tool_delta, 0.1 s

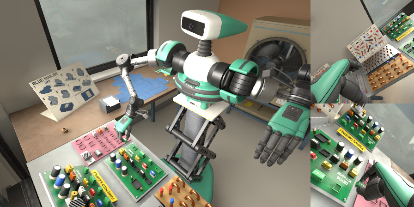R -165 718 683, -1 100 -1, -72 -1 -69, 2, tips 15 35 125, 16 60 126, 7 43 69, -10 41 61, -22 40 55. L 328 390 349, 0 100 1, 73 0 69, 96, tips 15 12 123, 21 -106 124, 4 -106 125, -13 -107 122, -28 -104 102. Base. Camera 783, 0 57 82, 100 0 0

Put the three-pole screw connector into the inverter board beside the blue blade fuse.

R559494500500500499498t501506498i501494498m500500500r500500500l500500500 L500500499500500500500 B500500500
